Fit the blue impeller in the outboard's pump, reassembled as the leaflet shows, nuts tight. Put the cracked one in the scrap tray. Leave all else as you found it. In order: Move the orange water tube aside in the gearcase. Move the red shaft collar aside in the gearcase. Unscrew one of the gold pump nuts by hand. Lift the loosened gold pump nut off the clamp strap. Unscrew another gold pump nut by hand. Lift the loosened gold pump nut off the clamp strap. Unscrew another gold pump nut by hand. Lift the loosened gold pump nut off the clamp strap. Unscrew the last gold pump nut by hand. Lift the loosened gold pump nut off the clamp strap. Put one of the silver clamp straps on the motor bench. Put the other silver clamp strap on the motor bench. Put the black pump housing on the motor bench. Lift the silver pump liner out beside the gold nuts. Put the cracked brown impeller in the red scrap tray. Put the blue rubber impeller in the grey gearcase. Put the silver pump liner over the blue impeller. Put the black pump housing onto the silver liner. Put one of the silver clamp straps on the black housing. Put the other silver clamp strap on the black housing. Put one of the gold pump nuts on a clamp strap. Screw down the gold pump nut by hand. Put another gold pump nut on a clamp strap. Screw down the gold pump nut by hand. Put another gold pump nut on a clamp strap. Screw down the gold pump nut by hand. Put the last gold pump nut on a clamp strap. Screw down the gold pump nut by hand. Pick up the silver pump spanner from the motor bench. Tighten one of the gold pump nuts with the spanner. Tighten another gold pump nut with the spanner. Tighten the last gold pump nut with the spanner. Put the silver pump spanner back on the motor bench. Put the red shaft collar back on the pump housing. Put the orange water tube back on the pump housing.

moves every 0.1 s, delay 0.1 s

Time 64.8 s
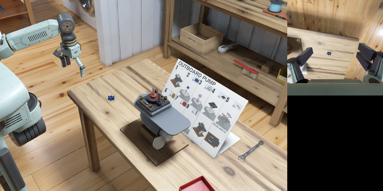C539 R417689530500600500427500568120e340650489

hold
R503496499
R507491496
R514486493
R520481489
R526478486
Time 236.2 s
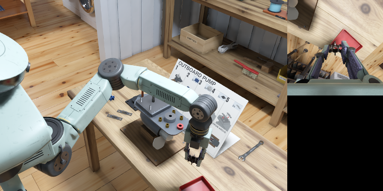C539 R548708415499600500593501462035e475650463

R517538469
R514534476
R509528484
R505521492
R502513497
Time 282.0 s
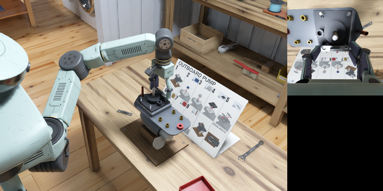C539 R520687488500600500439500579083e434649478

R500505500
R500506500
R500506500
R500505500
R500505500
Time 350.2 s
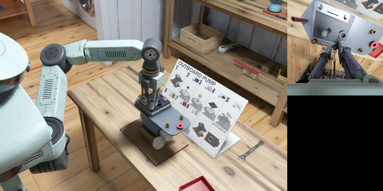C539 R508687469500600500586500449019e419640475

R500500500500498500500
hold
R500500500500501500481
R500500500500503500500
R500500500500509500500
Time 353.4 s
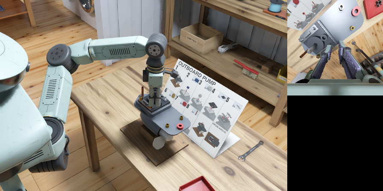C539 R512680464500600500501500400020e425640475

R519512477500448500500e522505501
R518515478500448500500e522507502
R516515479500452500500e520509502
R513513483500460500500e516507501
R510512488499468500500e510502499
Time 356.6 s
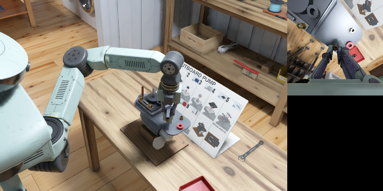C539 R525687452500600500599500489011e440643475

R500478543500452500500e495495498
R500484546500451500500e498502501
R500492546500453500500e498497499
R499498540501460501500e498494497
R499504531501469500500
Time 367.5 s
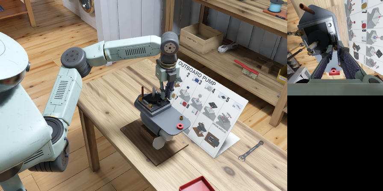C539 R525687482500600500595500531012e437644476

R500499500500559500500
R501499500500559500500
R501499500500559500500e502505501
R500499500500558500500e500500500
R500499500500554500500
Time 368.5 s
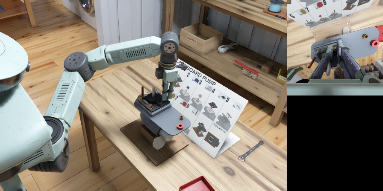C539 R525687482500600500535500406012e438651478

R500499500500497500507
R500500500500491500500
R500501500500471500500
R500500500500452500500
R499500500500443500500
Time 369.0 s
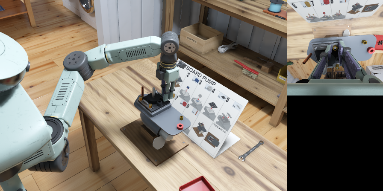C539 R525687482500600500561500421019e438649478

R500500500500441500500
R500500500500442500500
R500500500500440500500
R500499499500441500500
R500499500500442499500e498495498
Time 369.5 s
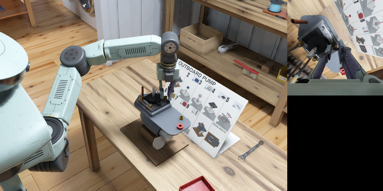C539 R525687482500600500600500510019e436642476

R500500500500441499500e499500500
R500501500500446500489
R500500500500469500500
R500499499500497500500
R500500500500526500500
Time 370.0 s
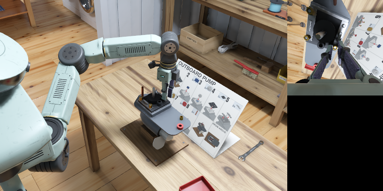C539 R525686482500600500552500585013e436639474

R500500500500548500500
R500500500500557500500
R500500500500559500495
R500500500500558500500
R500500501500559500500e504517506
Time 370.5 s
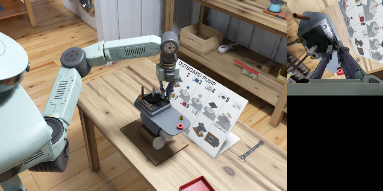C539 R525687482500600500600500509012e436644476

R500500501500559500500
R500500500500558500500
R500500500500558500500e500500500
R500500500500554500510
R500500500500531500507e500499500
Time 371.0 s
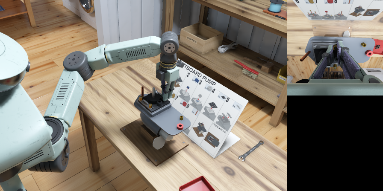C539 R525687482500600500562500421012e438650478

R500500500500503500500
R500500500500474500500
R500500500499453500500
R500500500499443500500
R500500500500441500500
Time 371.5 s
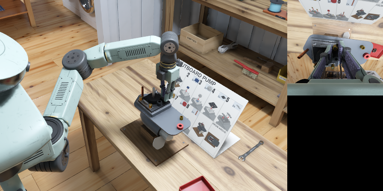C539 R525687482500600500577500436019e437647478

R500499500500441500500
R500499500500442500500
R500500500500441500500e499492496
R500500500500440500500e500499499
R500500500500441500500
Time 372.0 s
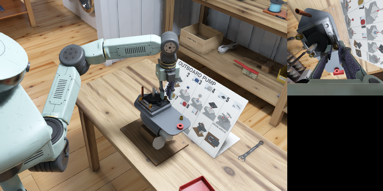C539 R525687482500600500591500541019e436641475

R500500500500447500490
R499500499500468500500
R500500500500497500500
R500500500500527500500
R500500500500548500500
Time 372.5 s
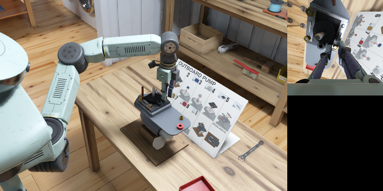C539 R525687482500600500554500584019e435638473

R500500500500557500500
R500500501500559500500e504518508
R501500500500560500500
R501500500500558500495
R501500500500558500500
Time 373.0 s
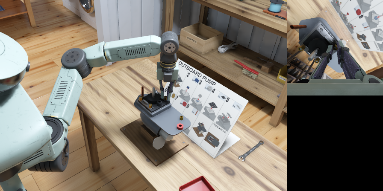C539 R525686482500600500599500486012e437646477

R501500500500558499500
R500500500500560499504
R500500500500554500500e500500500
R500500500500533500500
R500500500500511500500
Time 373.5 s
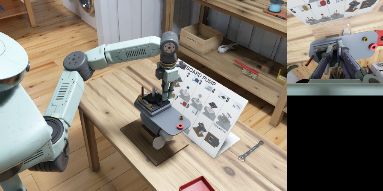C539 R525687482500600500539500408012e438650478

hold
hold
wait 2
R500500500500497500510
R500500500500491500507
R500500500500472500500
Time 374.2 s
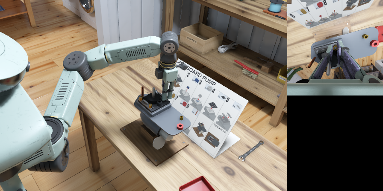C539 R525687482500600500537500407012e438649478

R500500500499452500500
R500500499499443500500
R500500500500441500500
R500500500500442500500
R500500500500440500500
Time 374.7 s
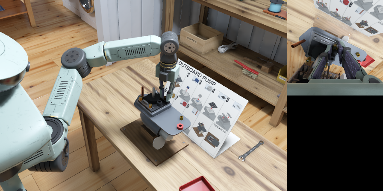C539 R525687482500600500593500464019e437644476

R500500500500440500500e499494497
R500499500500443500500
R500500500500442500500e500497499
R500499500500446500489e500502501
R500500500499468500500
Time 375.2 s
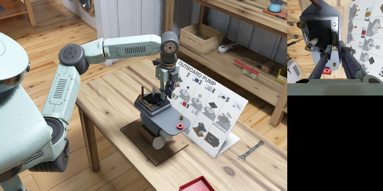C539 R525687482500600500580500559019e436640474

R500500500500496500500
R500500500500527500500
R500500500500549500500
R500500500500557500500
R500500500500559500495
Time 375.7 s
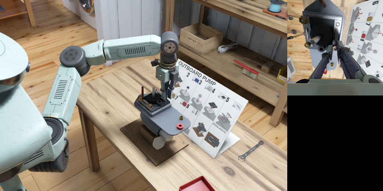C539 R525687482500600500573500569012e436643476

R500500500500559500500
R500500500500559499500e503517506
R500500500500558499504
R500500500500559500500e500500500
R500500500500560500500
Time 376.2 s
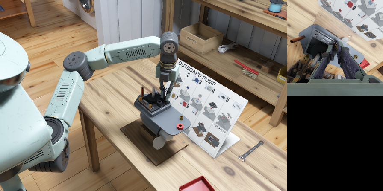C539 R525687482500600500590500456012e438651478

R500500500500554500510
R500500500500530500507
R500500500500502500500
R500500500500473500500
R500500500500452500500
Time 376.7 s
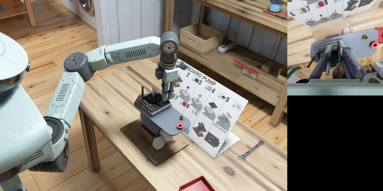C539 R525687482500600500541500409019e438651479

R500500500500444500500
R500500499499441500500
R500500500500441500500
R500499500500442500500
R500499500500440500500
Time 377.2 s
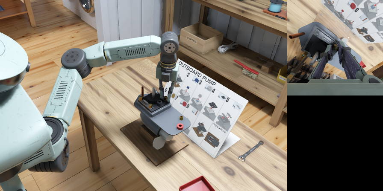C539 R525687482500600500599500486019e437645476

R500500500500441500500e498490496
R500500500500441500500e499498499
R500500500500447500489
R500500500500470500500
R500499500500498500500
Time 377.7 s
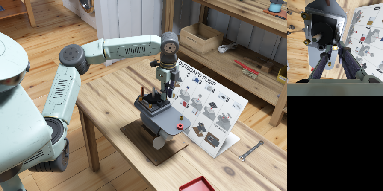C539 R525687482500600500558500581018e436640474

R500500500500526500500
R500500500500548500500
R500500500500557500495
R500500500500558500500e503517507
R500500501500559500500
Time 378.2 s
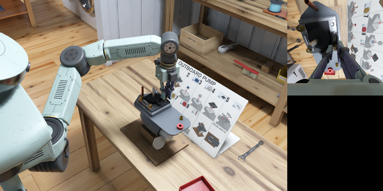C539 R525687482500600500586500551012e436643476

R500500501499558500500
R500500500499558499500
R500500500500559499500
R501500500500559500500e500501500
R501500500500554500500
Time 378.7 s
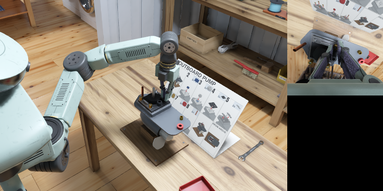C539 R525687482500600500577500437012e438650478

R500500500500533500504
R500500500500512500500
hold
hold
hold
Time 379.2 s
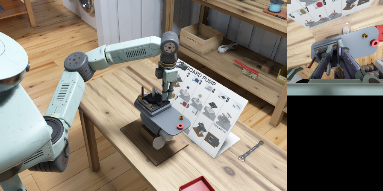C539 R525687482500600500535500406012e438651478

hold
R500500500500497500510
R500500500500490500507
R500500500500471500500
R500500500500452500500
R500500500500443500500
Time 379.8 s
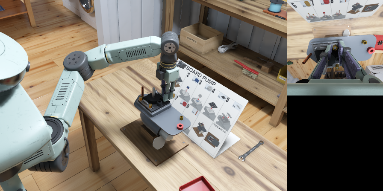C539 R525687482500600500562500421019e438649478

R500500500500441500500
R500500500500442500500
R500500500500441500500
R500499499500441500500
R499499500500442500500e498496498
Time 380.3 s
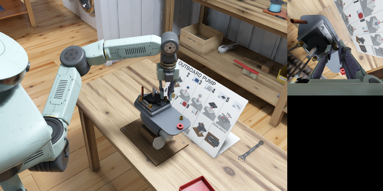C539 R525687482500600500598500520019e436642476

R500500500500442500500
R500501500500446500481
R500499500500468500500
R500499500500496500500
R500500500500527500500e501511505
